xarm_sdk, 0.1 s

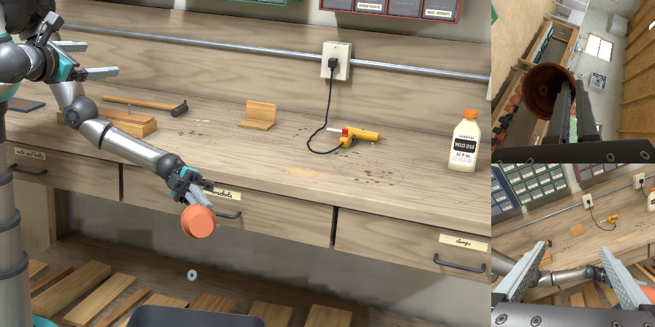R 384 -81 354, 12 98 -14, 90 -17 -40, 80. L 575 40 17, 74 -67 -5, 32 28 91, 6. Camera 1138 -1207 661, -33 87 -36, 93 37 5
right.set_servo_cartesian([384.4, -81.0, 353.7, -109.1, -64.7, 10.4])
right.set_gripper_position(850)
left.set_servo_cartesian([574.8, 40.1, 17.2, 93.4, 24.9, 49.2])
left.set_gripper_position(67)

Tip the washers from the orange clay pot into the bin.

left.set_servo_cartesian([575.5, 40.0, 19.1, 87.9, 32.5, 48.6])
left.set_gripper_position(0)
